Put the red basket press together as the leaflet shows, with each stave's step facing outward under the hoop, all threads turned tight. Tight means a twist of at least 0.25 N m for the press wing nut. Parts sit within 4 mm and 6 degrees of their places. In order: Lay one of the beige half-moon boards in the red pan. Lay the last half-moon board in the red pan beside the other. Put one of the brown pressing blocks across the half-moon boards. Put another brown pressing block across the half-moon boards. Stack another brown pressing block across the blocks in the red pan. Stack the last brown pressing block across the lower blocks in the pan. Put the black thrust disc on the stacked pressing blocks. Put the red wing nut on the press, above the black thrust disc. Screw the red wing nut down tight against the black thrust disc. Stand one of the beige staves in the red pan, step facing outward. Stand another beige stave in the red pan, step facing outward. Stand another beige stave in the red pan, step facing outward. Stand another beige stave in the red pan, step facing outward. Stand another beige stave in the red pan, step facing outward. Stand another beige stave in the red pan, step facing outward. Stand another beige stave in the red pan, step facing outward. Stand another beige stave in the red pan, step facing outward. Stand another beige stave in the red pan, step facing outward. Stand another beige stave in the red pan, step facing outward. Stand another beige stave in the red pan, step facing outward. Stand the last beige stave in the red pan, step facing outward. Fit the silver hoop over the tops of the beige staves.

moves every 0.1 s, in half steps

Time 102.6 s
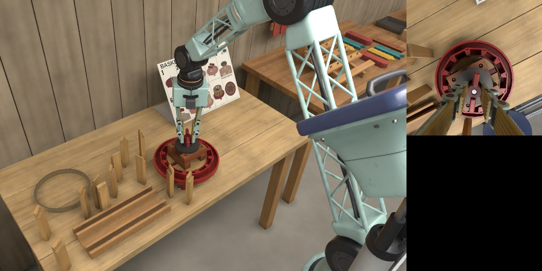C540 R500730519500600500600500502029e556568451

R500500500500584500500
R500500500500584500500
R498500499500586500500
R498500499500586500500
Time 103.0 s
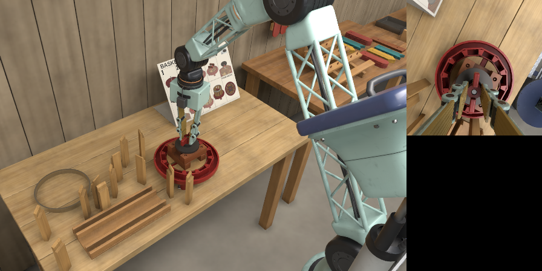C540 R500730519500600500583500444029e556568451

R498500499500584500500
R499500502498580499500
R499500502499574502500
R499500502499566502500
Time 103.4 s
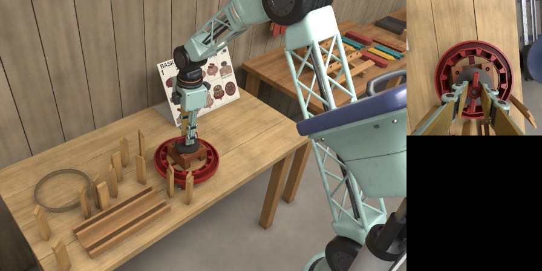C540 R500730519501600500545500410029e556568451

R500500500502560501500
R499500502500554500500
R499500502500550500500
R499500502500544500500
